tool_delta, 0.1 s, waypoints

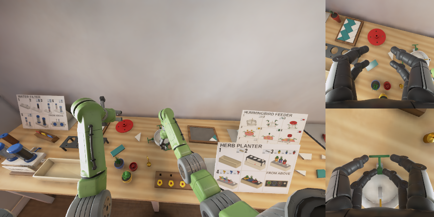R 34 701 420, 5 97 -23, -96 -2 -28, 46, tips 18 -31 147, 18 30 147, -18 12 147, -18 -13 147. L -284 439 436, -11 76 63, 98 -1 18, 46, tips 18 31 147, 18 -31 147, -18 -33 147, -18 33 147. Base. Camera 769, 0 65 76, 100 0 0

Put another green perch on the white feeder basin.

R496500507500500500499t500500500i500500500m500489496r500511496 L500500500500500501499t500500500i500500500m500500501r500500500 B501500500
